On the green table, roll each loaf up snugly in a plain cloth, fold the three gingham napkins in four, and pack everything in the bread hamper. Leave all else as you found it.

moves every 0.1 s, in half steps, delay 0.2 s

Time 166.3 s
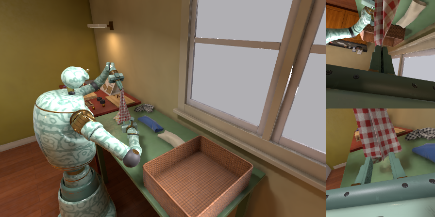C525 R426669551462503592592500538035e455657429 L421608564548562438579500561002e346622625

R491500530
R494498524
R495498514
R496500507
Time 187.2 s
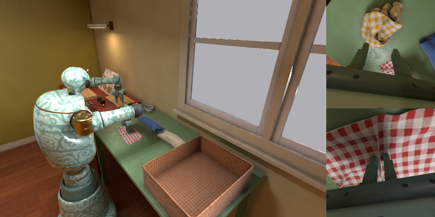C525 R425703562500600501556501417014e455622501 L397664628501600500597500477049e324616629

hold
R501504499500500500500
hold
R501506499500500500496
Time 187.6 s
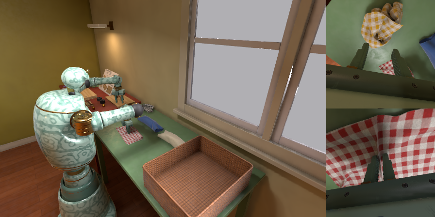C525 R425703562500600500555500417010e455622501 L397664628501600500597500477049e324616629

hold
R501504499500500500504
hold
R500506500499500499495
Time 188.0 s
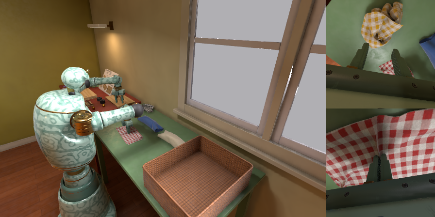C525 R425703562500600501555501417003e455622501 L397664628501600500597500477049e324616629

hold
hold
R501504499
hold
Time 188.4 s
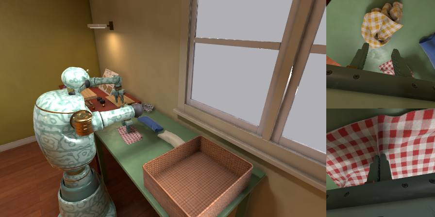C525 R425703562500600500555500417002e455622501 L397664628500600500597500477049e324616629

R501506499
hold
hold
R501504499500500500510
R500504500500500500507
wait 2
R500502500500500500497
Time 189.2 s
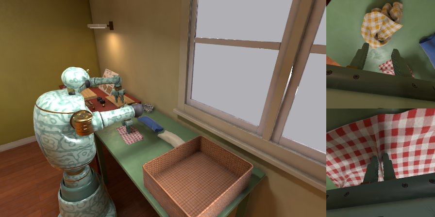C525 R425703562500600500556500417011e455622501 L397664628500600500597500477049e324616629

hold
R501502499500500500507
hold
hold
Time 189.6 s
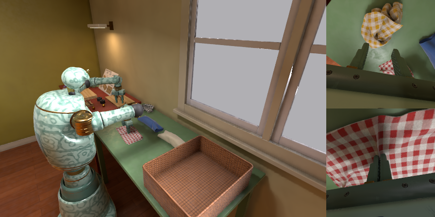C525 R425703562500600501556501417002e455622501 L397664628500600500597500477049e324616629

R500504500500500500497
hold
hold
R500502497500500500507
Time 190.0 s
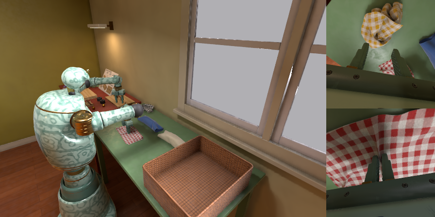C525 R425703562500600501556501417002e455622501 L397663628501600500597500477049e324616630

hold
R500502500
R500504500499500499497
hold
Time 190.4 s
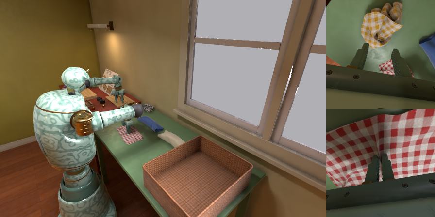C525 R425703562500600501556501417008e455622501 L397664628500600500597500477049e324616629

R500502500
R499502499500500500507
hold
hold
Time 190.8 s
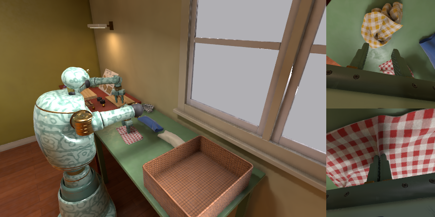C525 R425703562500600500556500417002e455622501 L397664628500600500597500477049e324616629

R500502500500502500497
hold
R501502499500500500506
R501502499500500500512
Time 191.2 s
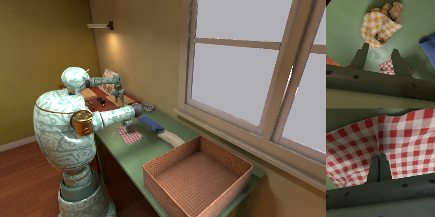C525 R425703562500600500555500417002e455622501 L397664628500600500597500477049e324616629

R500502500
R497504500
hold
R499504499500500500508
hold
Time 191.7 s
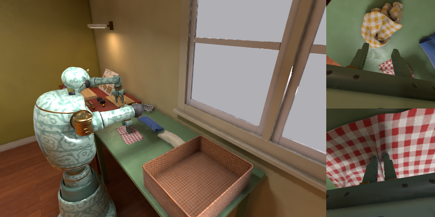C525 R425703562500600500555500417014e455622501 L397664628500600500597500477049e324616629

R499504501
R499502501
R497502500499500501507
hold
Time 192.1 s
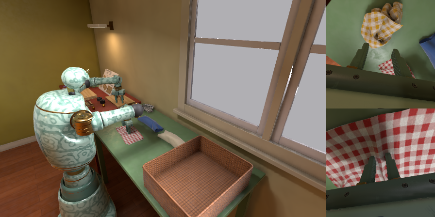C525 R425703562500600501555500417021e455622501 L397664628500600500597500477049e324616629

hold
hold
R499504499500500500508
R497502500
hold
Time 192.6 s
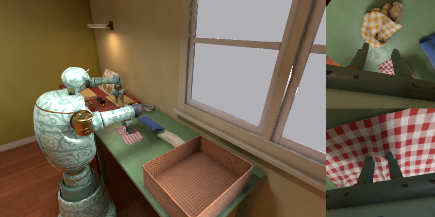C525 R425703562500600500555500417028e455622502 L397664628500600500597500477049e324616629

hold
R500504500500498500507
hold
R497502500
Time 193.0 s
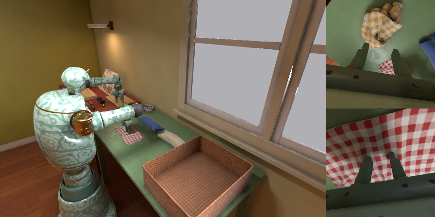C525 R425703562499600500555501417036e454622502 L397664628500600500597500477049e324616629

hold
hold
hold
R500486500
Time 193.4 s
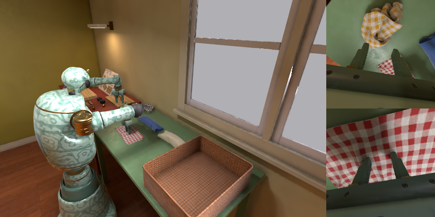C525 R424703562499600500556501417042e454622502 L397664628500600500597500477049e324616629

R501470499499502499500
R505456491
R512450481500500500497
R521456468500500500497
